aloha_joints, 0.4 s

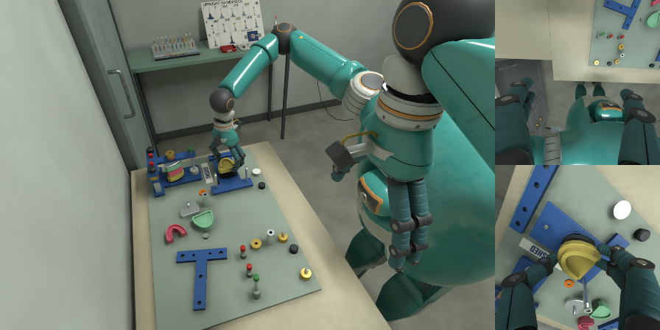R joints 103 96 -98 112 98 -69 -95, 425 -390 73, 0 0 -100, -65 76 0, 54, tips 0 -36 145, 12 37 146, -12 34 147. L joints 128 66 -55 106 -51 115 -7, 343 146 405, 0 0 -100, 0 -100 0, 126, tips 0 75 145, 12 -74 147, -12 -74 147. Torso joints 443. Base. Camera 565 336 707, -21 -72 -66, -95 30 -2
[2.236, 1.149, -0.953, 1.855, -0.892, 2.010, -0.118, 1.00, 0.000, 0.075, 0.145, 0.012, -0.074, 0.147, -0.012, -0.074, 0.147, 1.802, 1.677, -1.717, 1.960, 1.714, -1.206, -1.659, 0.43, 0.000, -0.036, 0.145, 0.012, 0.037, 0.146, -0.012, 0.034, 0.147, 0.443, 0.000, 0.000, 0.000]

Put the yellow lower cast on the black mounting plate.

[2.235, 1.148, -0.953, 1.855, -0.892, 2.010, -0.118, 1.00, 0.000, 0.075, 0.145, 0.012, -0.074, 0.147, -0.012, -0.074, 0.147, 1.775, 1.663, -1.723, 1.959, 1.692, -1.176, -1.656, 0.31, 0.000, -0.015, 0.140, 0.012, 0.019, 0.143, -0.012, 0.018, 0.144, 0.443, 0.000, 0.000, 0.000]
